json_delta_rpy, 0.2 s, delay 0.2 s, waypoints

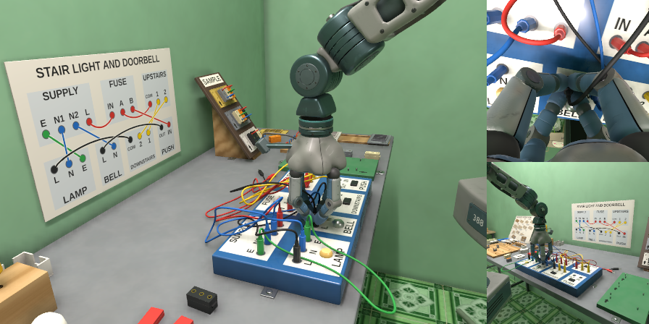R 418 -140 67, 0 0 -100, -93 -37 0, 4, tips 0 -11 157, 11 0 157, 0 13 157, -12 0 158. Base. Camera 651 449 396, -16 -93 -33, -98 18 -5

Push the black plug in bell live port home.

{"arm": {"position": {"x": 0.6, "y": -0.7, "z": -4.4}, "rotation": {"roll": -0.3, "pitch": -0.4, "yaw": -0.1}, "grip": 0.13, "thumb": {"thumb_x": 0.0, "thumb_y": -9.0, "thumb_z": 1.2}, "index": {"index_x": 9.2, "index_y": 0.0, "index_z": 0.2}, "middle": {"middle_x": 0.0, "middle_y": 6.5, "middle_z": 0.3}, "ring": {"ring_x": -7.8, "ring_y": 0.0, "ring_z": 0.1}}}
